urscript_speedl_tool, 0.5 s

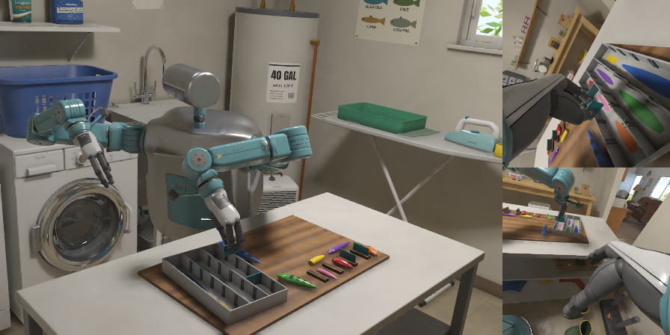R -379 523 1462, 45 88 13, 27 0 -96, 96, tips 15 -12 123, 21 106 124, 4 106 125. L -7 591 1190, 24 96 11, -61 6 79, 0, tips 15 -41 124, 24 -54 125, 7 -54 125. Base. Camera 674, 2 31 95, 100 -7 0

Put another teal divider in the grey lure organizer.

speedl(in_tool([0.000, 0.000, 0.000, 0.00, 0.00, 0.00]), a=5) # right
rq_move(0) # right
set_thumb([0.000, 0.000, 0.000]) # right
set_index([0.000, 0.000, 0.000]) # right
set_middle([0.000, 0.000, 0.000]) # right
speedl(in_tool([0.004, 0.002, 0.001, 0.00, -0.01, -0.03]), a=5) # left
rq_move(255) # left
set_thumb([0.000, 0.000, 0.000]) # left
set_index([0.000, 0.000, 0.000]) # left
set_middle([0.000, 0.000, 0.000]) # left
set_base([0.000, 0.000, 0.000])
